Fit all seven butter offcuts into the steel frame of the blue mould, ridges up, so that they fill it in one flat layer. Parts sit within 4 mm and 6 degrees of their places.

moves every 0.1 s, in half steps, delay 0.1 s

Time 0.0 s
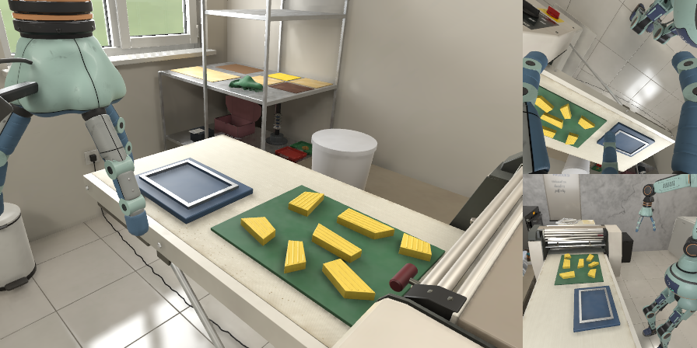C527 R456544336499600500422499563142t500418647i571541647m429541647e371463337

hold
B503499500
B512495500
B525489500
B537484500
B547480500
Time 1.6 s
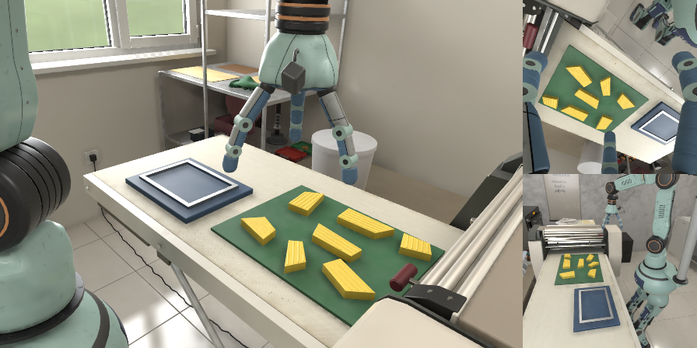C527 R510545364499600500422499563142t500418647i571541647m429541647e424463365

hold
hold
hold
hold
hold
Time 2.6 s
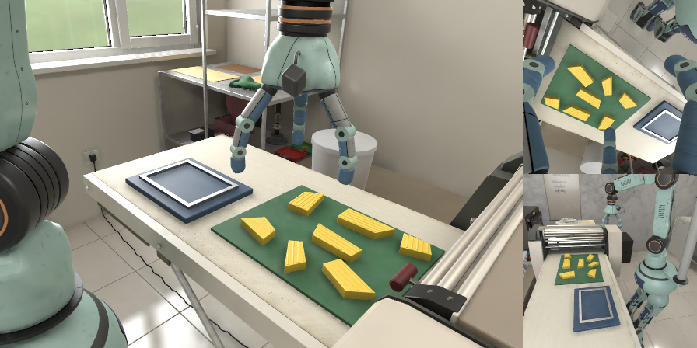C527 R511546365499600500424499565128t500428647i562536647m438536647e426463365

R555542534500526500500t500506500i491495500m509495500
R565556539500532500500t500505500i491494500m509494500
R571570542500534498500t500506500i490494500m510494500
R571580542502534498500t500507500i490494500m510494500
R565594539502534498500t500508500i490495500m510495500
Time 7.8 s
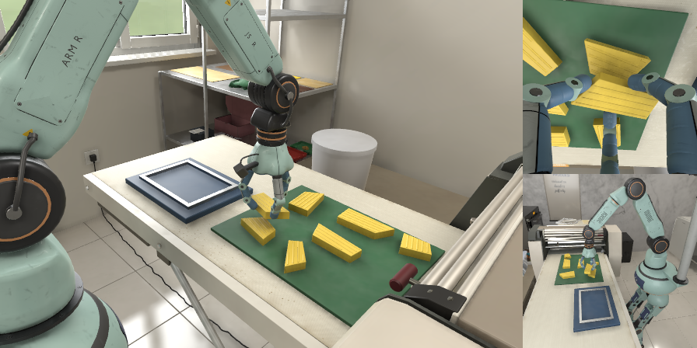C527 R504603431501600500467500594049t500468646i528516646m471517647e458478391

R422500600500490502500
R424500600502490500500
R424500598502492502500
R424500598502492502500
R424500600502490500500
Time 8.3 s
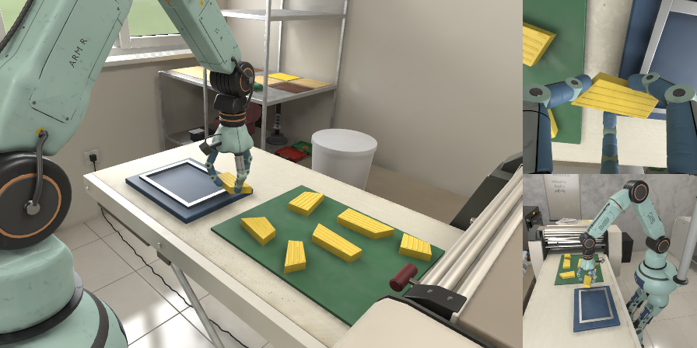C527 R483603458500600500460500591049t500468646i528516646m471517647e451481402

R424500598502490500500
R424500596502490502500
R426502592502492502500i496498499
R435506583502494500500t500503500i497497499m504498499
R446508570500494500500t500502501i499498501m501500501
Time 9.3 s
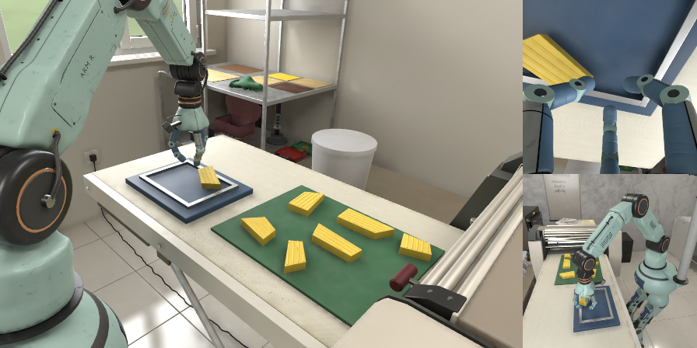C527 R455605494499600500449500586038t500472646i523513646m477513646e440494423

R500500500t500503499m504498499
R500498500t500498500i502501500m498501500
R500494500t500489501i512507502m489506502
R504490494500504498500t500484501i517510502m484509502
R509488487502510498500t500486501i515508501m486508501
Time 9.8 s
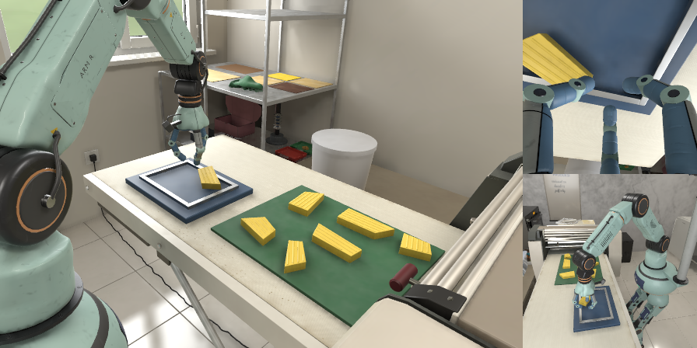C527 R455604494500600501449499586043t500469646i525514646m475515646e440493423

R516490475504518496500i509505500
R523494464506528494500
R532498452508536495500
R536502445508542495500
R532506448508538495500
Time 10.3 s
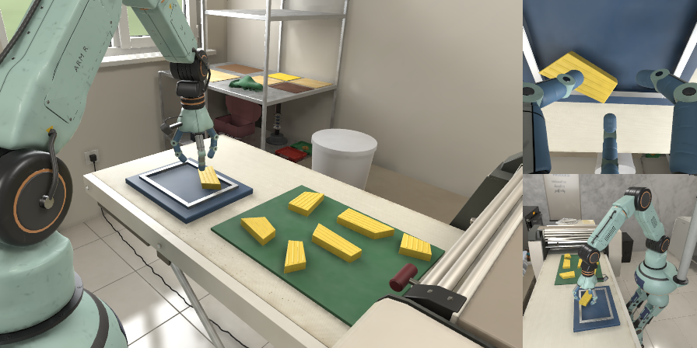C527 R461602485504600506471496596068t500458647i536521646m464521646e441487416

R527508458508532495500
R518506471506522496500
R511504483504514498500
hold
R502502498
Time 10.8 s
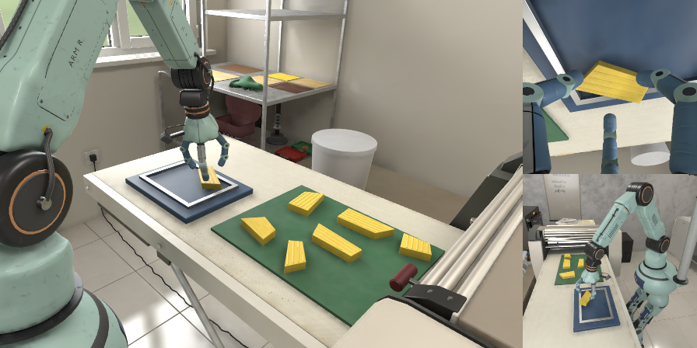C527 R467604476509599510494490599069t500458647i537521646m464521646e442482409

hold
hold
R500508500498500498500
R500516500
R500524500
R500528500
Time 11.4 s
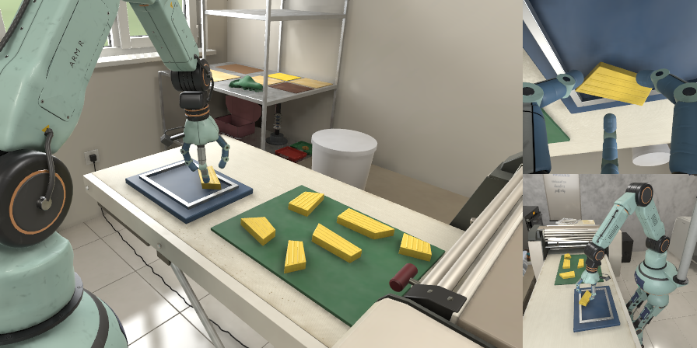C527 R467605476510599510494491599069t500458647i537521646m464521646e442483410

R500524500
R500516500
hold
R500502500
hold
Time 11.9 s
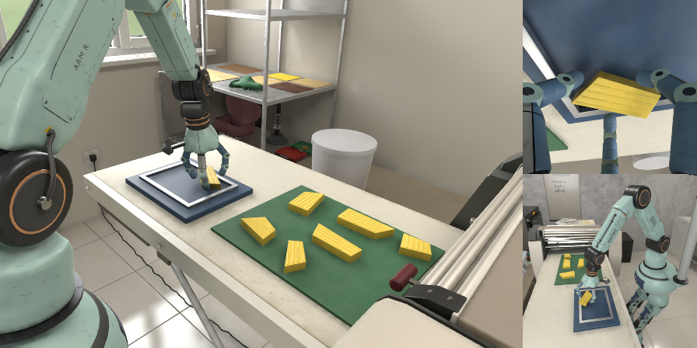C527 R467610476510599509494491599069t500458647i537521646m464521646e443486413

hold
Rt500506500i495497500m505497500
Rt500512500i490494500m510494500
Rt500512500i490494500m510494500
Rt500504500i493496500
Rt500503499i496498499m504498499
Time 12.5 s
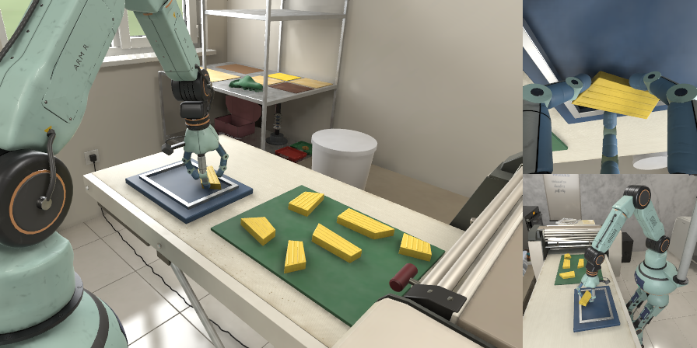C527 R467611476510599509494491599051t500468647i529516647m471517647e443486413

Rt500503498i496498498m505497498
Rt500504498i496499498
hold
R500498500
R500492500
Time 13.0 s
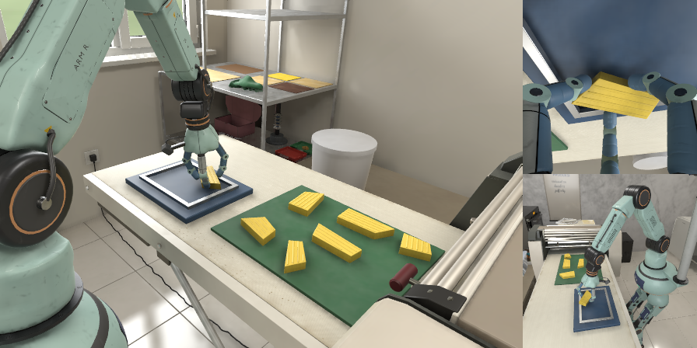C527 R467611476510599509494491599049t500468646i528516646m471517646e443486413

R500482502
R496474506498496502500
R491468511496490502500
R484472523496482502500
R475478534494474504500
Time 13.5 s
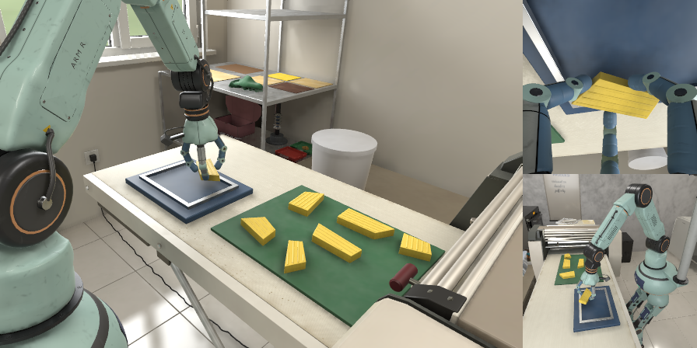C527 R466605478509599508489493599049t500468646i528516646m471517646e442484411

R466490543490464505500
R462500551489458507500
R466506547491462507500
R471508540493468508500
R480508526496478506500
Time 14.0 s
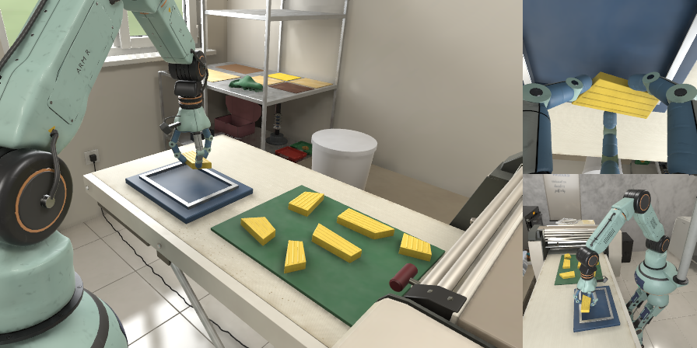C527 R457603490502600501457499590049t500468646i528516646m471517646e440490419

R489506515498486502500
R495502508
hold
hold
R500504498502498500500
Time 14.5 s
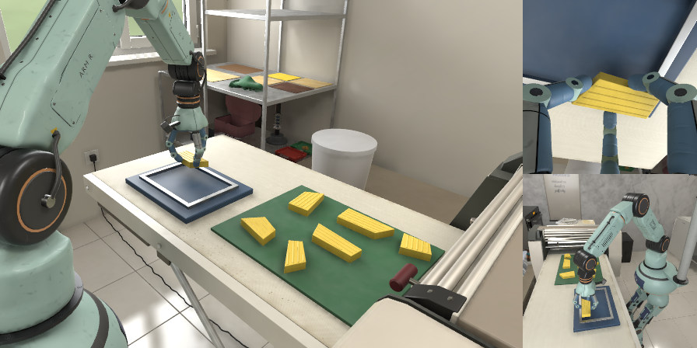C527 R454604493500600500449500586049t500468646i528516646m471517646e440493422

R500510498504498500500
R500516498504498498500
R500520498
R500520498
R500518500
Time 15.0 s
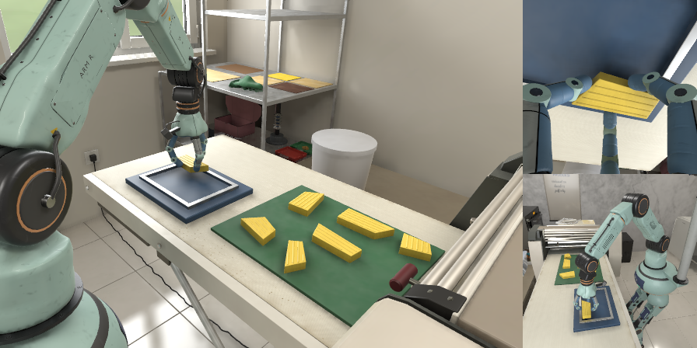C527 R454608492501600502448499585049t500468646i528516646m471517646e440493423

R500512500t500502500m504496498
R500508500
R500504502
R500500506
R500500506
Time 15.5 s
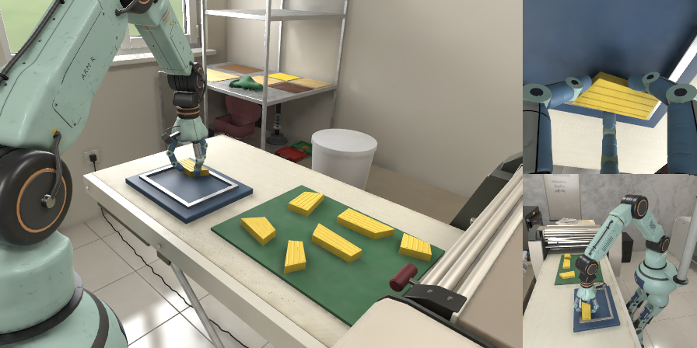C527 R454611493501600502448499585049t500468646i528516646m471516646e440495424

R500500506
R502500504
hold
hold
R500498502i498500500m503498499
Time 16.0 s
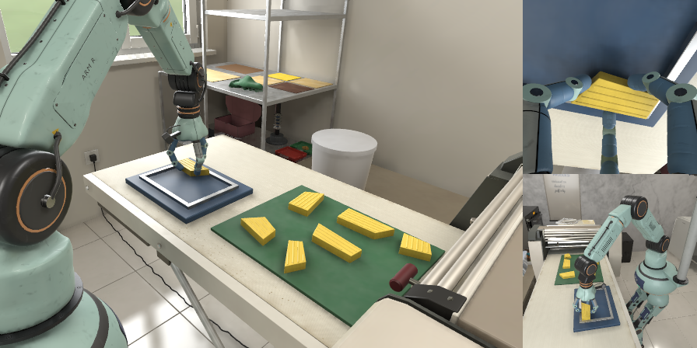C527 R454611494501600502448499585049t500467646i528515646m471515646e440496425

R500496502t500501500i499500500m501500500
R500490502t500499500i501501500m499501500
R502484500t500497500i503502500m497502500
R508478495500506500500t500494500i505503500m495503500
R519476489500516500500t500489500i509506501m491506501
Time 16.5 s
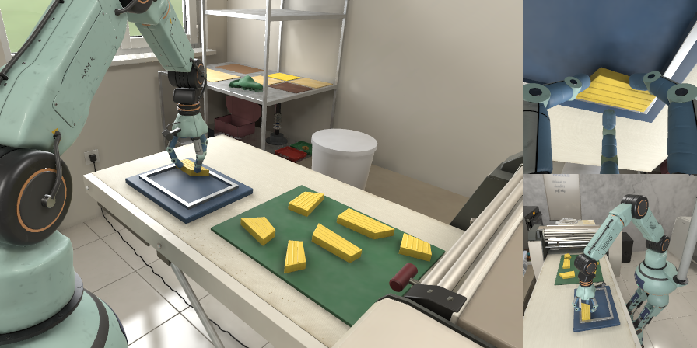C527 R455608494501600502448499586053t500465647i530517646m470516646e440495424

R536478481500530502500
R553482470500542502500i506504500
R572492458500558500500i503502500
R588498451500570500500m499501500
R597500445500578500500
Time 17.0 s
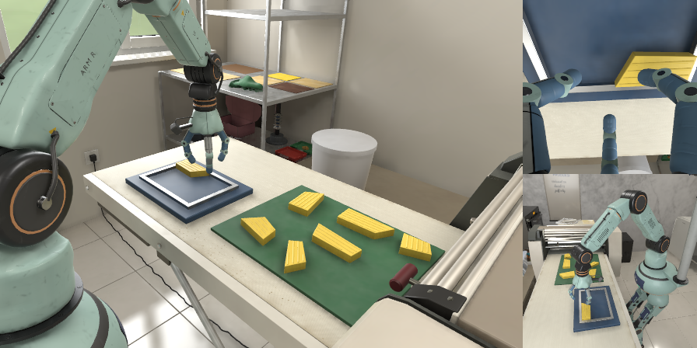C527 R469604486501600502485498599073t500455647i539522647m462522647e444491418

R599500444500580500500
R599500444500580500500
R601500442500582500500
R601500444500582500500
R601500444500580500500
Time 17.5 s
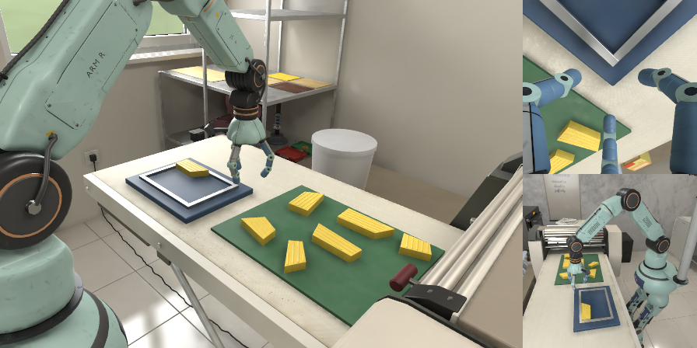C527 R495604471502600501557498582073t500455647i539522647m461522647e456490412

R601500444500582500500
R601500444500582500500
R601500444500580500500
R601500442500580502500
R599500444502580500500
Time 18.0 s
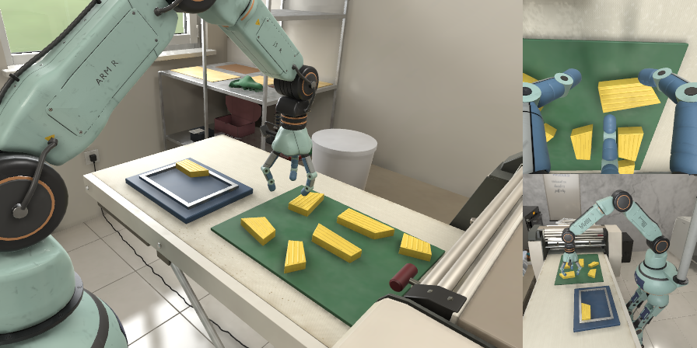C527 R523604456501600500598499520073t500455647i539522647m461522647e468493406

R599502444500580500500
R597504445500580500500
R592506447500576500500
R578508456500562500500
R563510465500550500500
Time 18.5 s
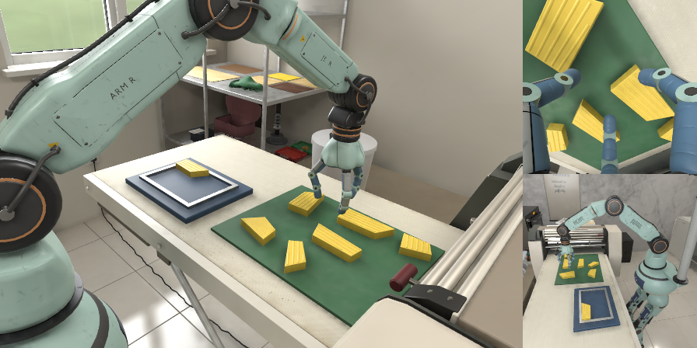C527 R548605441500600500586500449073t500455647i539522647m461522647e482502400

R542508477500534500500
R523506486500520500500
R510504495500508498500
R502502498500502498500
hold
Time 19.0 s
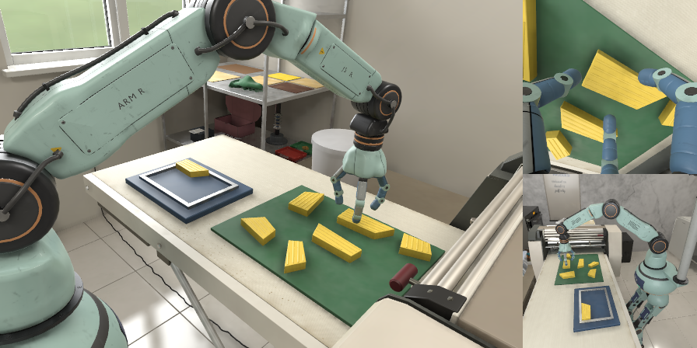C527 R557607437500600500572501431073t500455647i539522647m461522647e488508398

R500500500500500500500
hold
R500502502
R500508506
R497516508
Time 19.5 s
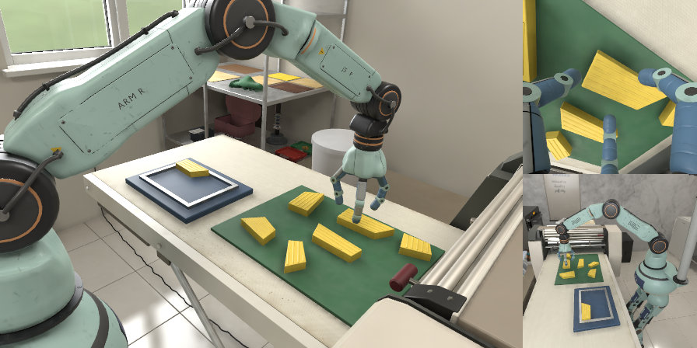C527 R557607437500600500572501431073t500455647i539522647m461522647e488508398

R500524506498500500500
R500526504
R500524502
R500516500
hold
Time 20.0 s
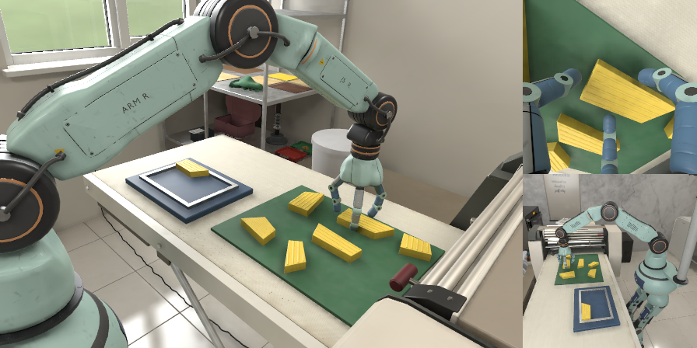C527 R556613438500600499572500431073t500455647i539522647m461522647e489511400

R500502500
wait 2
Rt500506500i495497500m505497500
Rt500512500i490494500m511494500
Rt500512500i490494500
Rt500501500i498499500m502499500
